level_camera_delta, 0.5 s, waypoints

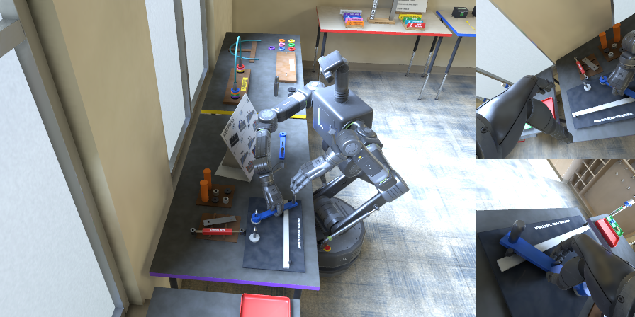R 173 1278 1189, 1 100 0, 47 -1 -89, 24, tips 15 26 125, 23 64 126, 5 64 126, -10 43 56, -22 42 51. L 258 941 998, 0 100 0, 99 0 12, 96, tips 15 12 123, 21 -106 124, 4 -106 125, -13 -107 122, -28 -104 102. Base. Camera 1313, 0 63 77, 100 0 0

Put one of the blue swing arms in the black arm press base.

R500487501500500500519t500492500i500513499m500511499r500498504l500499502 L500500500 B500500500
